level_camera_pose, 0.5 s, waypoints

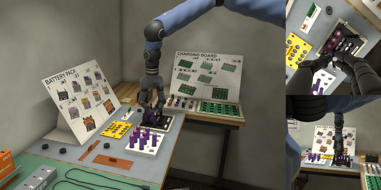R 49 439 964, 2 100 0, 97 -2 24, 5, tips 0 -14 176, 15 13 178, -15 14 178. Base. Camera 1320, 0 35 94, 100 -1 0
R512610491502600500597498524005t500500500i500500500m500500500 B500500500

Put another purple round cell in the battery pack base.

R512610491502600500597498524013t500495500i500505500m500505500
